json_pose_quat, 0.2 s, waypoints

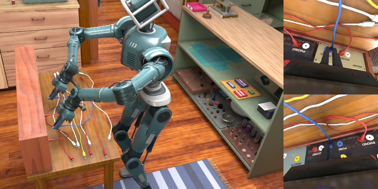R 553 -33 953, 57 -4 -82, 6 100 -1, 11. L 560 213 950, 57 3 -82, -5 100 0, 11. Base. Camera 618 1392 1979, -32 -75 -58, -94 35 7
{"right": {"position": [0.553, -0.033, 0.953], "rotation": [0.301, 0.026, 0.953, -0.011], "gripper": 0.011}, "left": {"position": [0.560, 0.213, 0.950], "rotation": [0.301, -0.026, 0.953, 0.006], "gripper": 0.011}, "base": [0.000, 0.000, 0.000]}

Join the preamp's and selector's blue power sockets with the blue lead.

{"right": {"position": [0.569, -0.008, 0.947], "rotation": [0.301, 0.006, 0.954, -0.005], "gripper": 0.000}, "left": {"position": [0.574, 0.207, 0.944], "rotation": [0.300, -0.001, 0.954, -0.001], "gripper": 0.000}}
